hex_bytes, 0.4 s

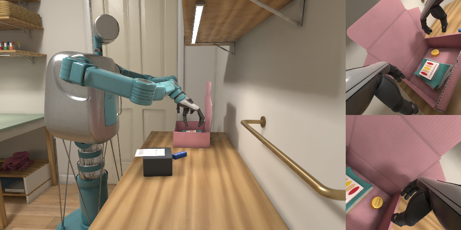R 105 250 1059, 5 100 -1, 98 -5 -17, 51, tips 15 14 124, 21 80 126, 4 80 125. L 79 231 1328, 2 100 -1, -92 2 40, 72, tips 15 -3 125, 21 -91 126, 4 -90 125. Base. Camera 378, 0 19 98, 100 0 0

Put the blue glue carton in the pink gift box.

50A7377C981B7EEAEF74E8008008008008008008008008008008008008008008003EB800800800800800800800800800800800800
